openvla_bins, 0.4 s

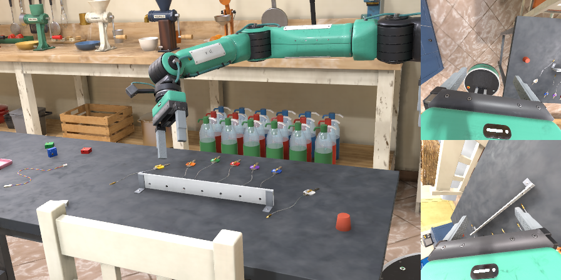R -93 14 1162, 10 93 -36, -45 36 82, 110. L 420 -29 810, 6 94 33, -85 -12 51, 110. Camera 506, -6 -94 -33

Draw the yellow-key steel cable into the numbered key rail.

118 127 167 186 120 128 255 128 128 128 128 128 128 255
